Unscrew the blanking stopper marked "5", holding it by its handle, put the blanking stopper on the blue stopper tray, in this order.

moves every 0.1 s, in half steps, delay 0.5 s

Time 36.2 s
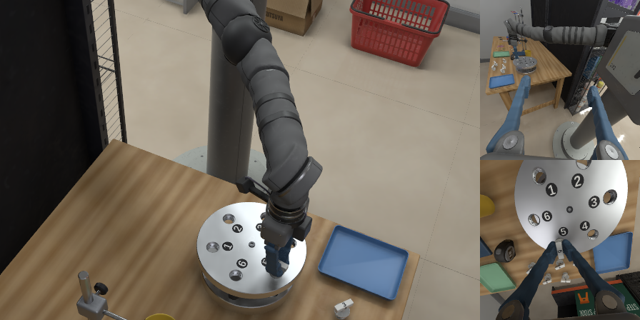C548 R532761412501600497533503594010e514693496 L597695576420528447445501583124e636742661

R499498502497364505500
R499498502497366503500
R501498502499384504500
R499498502499408504500
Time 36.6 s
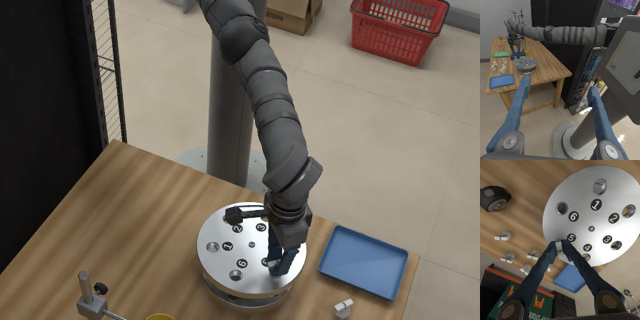C548 R532761412501600497452503587010e513693495 L597695576420528447445501583124e636742661

R500492500499444502500
R500486500
R500486500500492500500
hold
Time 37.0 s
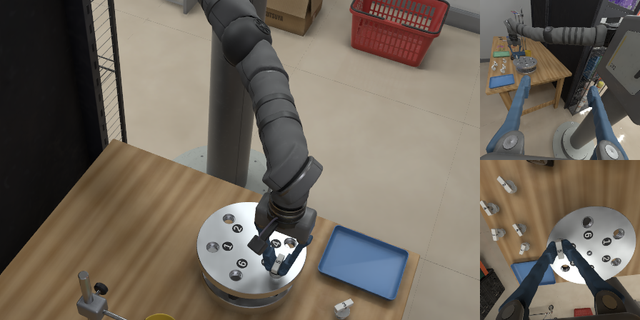C548 R532761412501600496404502526010e515694496 L597695576420528447445501583124e636742661

hold
hold
R502486501
R505472503
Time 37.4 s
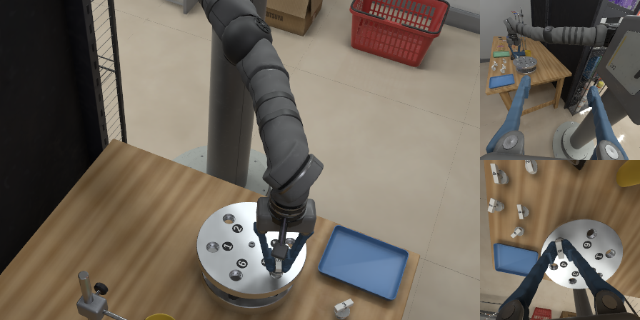C548 R532759412501600496400501502010e515693496 L597695576420528447445501583124e636742661

R526460517
R550460532
R578472549
R593486562
R602496568
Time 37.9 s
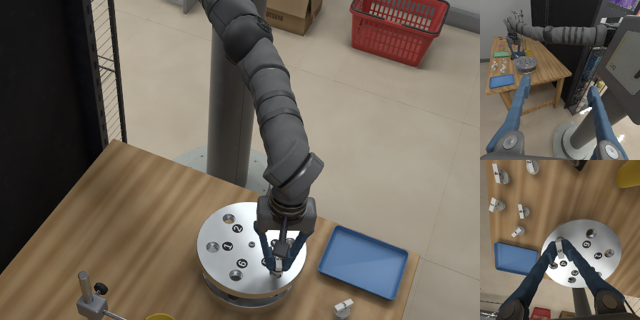C548 R532758412501600496400501502010e516693497 L597695576420528447445501583124e636742661

R606500569e562522554
R606506569
R606514567
R599534565
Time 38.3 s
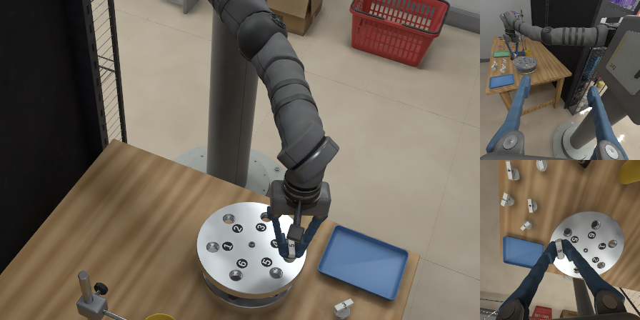C548 R542751418502600496400502502010e528695504 L597695576420528447445501583124e636742661

R590552559
R573572546
R555584535
R534586521
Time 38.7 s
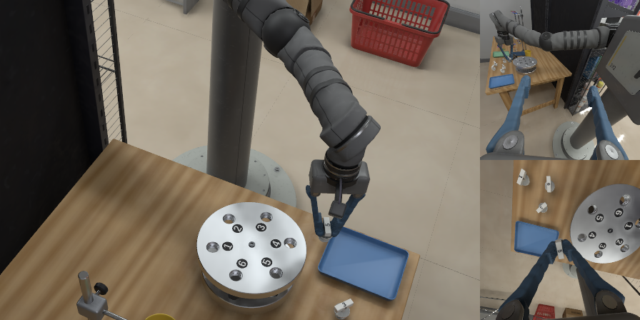C548 R560752430501600496400501502010e539699513 L597695576420528447445501583124e636742661

R519584513
R509576504
R504566501
R502556501
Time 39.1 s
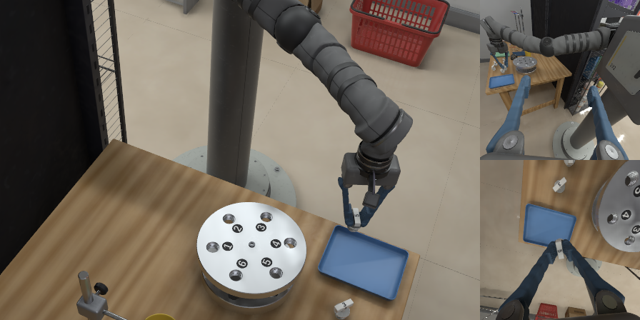C548 R575761440500600497400501502010e543703519 L597695576420528447445501583124e636742661

R500546500
R500534500
R501524498
R501514498
